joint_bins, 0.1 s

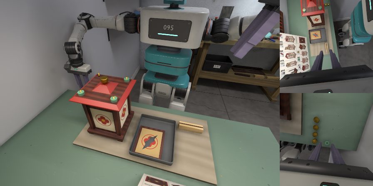R joints 89 87 -103 113 -96 77 20, 352 -437 61, 0 0 -100, 11 -99 0, 40. L joints 138 62 -101 101 -49 102 -36, 374 258 410, 3 -31 -95, -99 -11 0, 28. Torso joints 371. Base. Camera 840 122 552, -73 -28 -62, -37 93 1

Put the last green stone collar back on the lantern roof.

127 128 128 127 128 127 127 80 128 128 128 128 128 128 128 55 128 128 128 128
